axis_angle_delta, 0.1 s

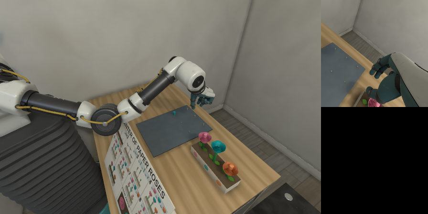R 572 -554 264, 0 13 -99, 99 -17 -3, 27, tips 15 26 124, 24 68 125, 6 67 125, -10 40 66, -22 39 60. Base. Camera 85 -815 697, 54 55 -63, 68 -73 -5

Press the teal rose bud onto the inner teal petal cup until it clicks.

position: 3.6 3.5 -1.8; rotation: -0.22 0.94 -0.26 3.2; thumb: 0.0 -0.1 0.0; index: 0.0 0.0 0.0; middle: 0.0 0.0 0.0; ring: 0.0 0.1 -0.1; little: 0.0 0.0 0.0
base: 0.0 0.0 0.0
